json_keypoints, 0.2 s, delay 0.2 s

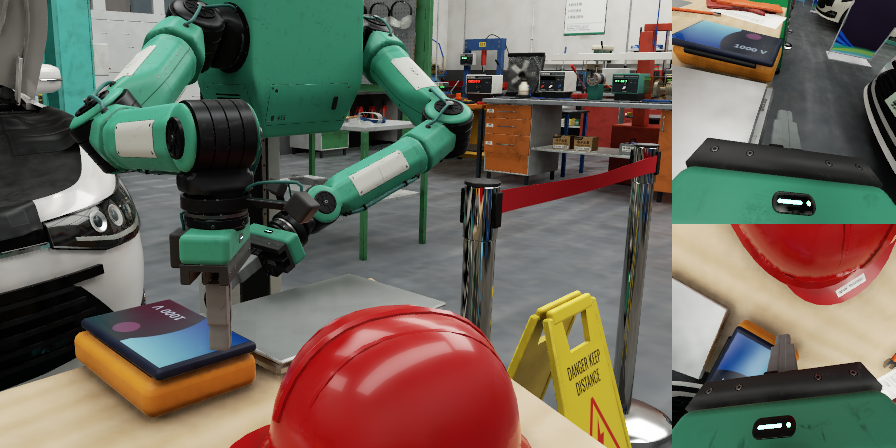R 669 -627 839, 0 0 -100, 65 -76 0, 0. L 399 -423 792, 0 -90 -43, -100 0 0, 0. Camera 1227 -1020 1109, -69 69 -22, 71 70 0
{"right": {"points": [669.2, -626.8, 959.0, 662.5, -619.5, 839.0, 675.6, -634.6, 839.0]}, "left": {"points": [399.2, -314.1, 843.3, 389.5, -422.7, 792.0, 409.5, -422.6, 792.1]}}

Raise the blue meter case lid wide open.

{"right": {"points": [666.6, -623.4, 923.3, 659.8, -616.0, 803.3, 672.9, -631.2, 803.4]}, "left": {"points": [399.3, -314.2, 843.0, 389.3, -422.7, 791.8, 409.7, -422.7, 791.8]}}
